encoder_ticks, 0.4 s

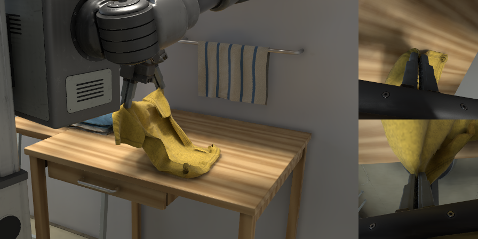R joints 105 4 -99 124 -65 11 16, 330 1 185, -15 13 -98, 26 -95 -17, 3. L joints 103 23 -107 106 -55 -3 11, 557 69 185, 25 -32 -92, 25 -89 38, 5. Torso joints 701. Base. Camera -528 -834 524, 76 57 -31, 61 -79 3
3239,2097,927,3464,1314,2178,2231,3,3223,2306,832,3252,1423,2008,2171,5,701,0,0,2048

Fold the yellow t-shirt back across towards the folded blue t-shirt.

3209,2060,920,3443,1322,2124,2272,0,3209,2325,817,3245,1431,2021,2106,7,701,0,0,2048
